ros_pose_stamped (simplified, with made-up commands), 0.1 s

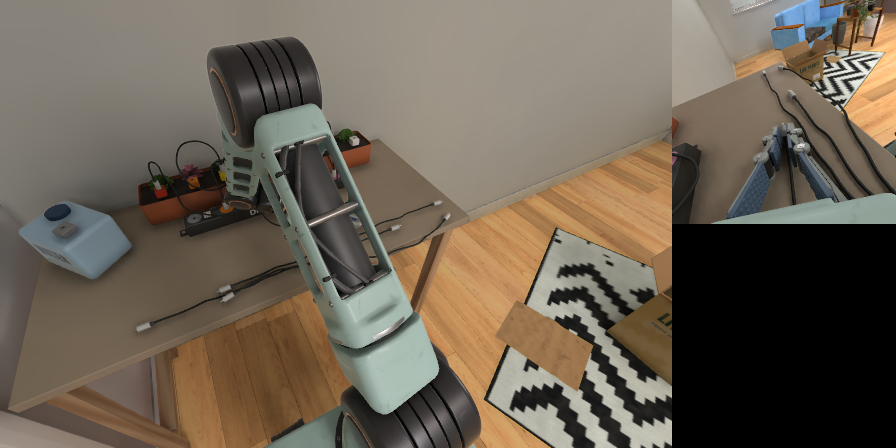R 468 -169 801, -18 -83 -53, -97 23 -2, 11. Base. Camera -7 100 1348, 63 -30 -71, -43 -90 0
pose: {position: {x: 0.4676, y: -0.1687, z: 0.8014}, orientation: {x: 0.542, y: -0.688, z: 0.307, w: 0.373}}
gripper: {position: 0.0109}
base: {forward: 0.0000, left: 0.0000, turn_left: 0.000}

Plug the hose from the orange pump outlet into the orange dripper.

pose: {position: {x: 0.4703, y: -0.1637, z: 0.8291}, orientation: {x: 0.518, y: -0.719, z: 0.303, w: 0.349}}
gripper: {position: 0.0000}
base: {forward: 0.0001, left: 0.0000, turn_left: 0.000}
